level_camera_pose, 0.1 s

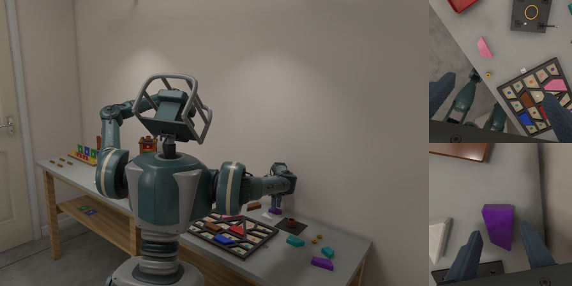R 346 736 1507, 0 100 0, 60 0 80, 47. L -180 389 1496, 0 100 0, 99 0 14, 110. Base. Camera 764, 1 26 97, 100 -4 0
R587684627500600500560500580047 L455597624500600500599500514110 B500500500

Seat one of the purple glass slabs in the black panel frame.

R587686627
